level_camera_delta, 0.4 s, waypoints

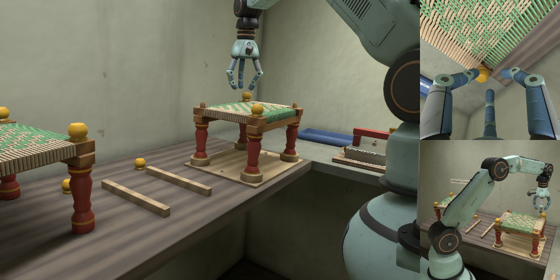R 115 88 1091, 0 100 1, -89 0 46, 45, tips 0 -31 146, 26 15 146, -27 16 146. Base. Camera 322, 1 25 97, 100 -5 0

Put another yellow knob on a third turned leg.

R363547437499485500500t500500500i500500500m500500500
